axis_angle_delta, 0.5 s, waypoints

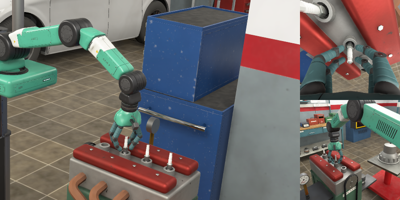R 680 -41 977, -10 7 -99, -56 -83 0, 26, tips 18 -21 146, 18 21 146, -18 21 147, -18 -21 147. Camera 1584 -1434 1754, -47 81 -34, 84 53 9

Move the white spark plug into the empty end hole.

position: 0.2 0.4 0.0; rotation: 0.00 0.00 -1.00 18.9; gripper: 2.6; thumb: 0.0 0.0 0.0; index: 0.0 -0.1 0.0; middle: 0.0 -0.1 0.0; ring: 0.0 0.1 0.0
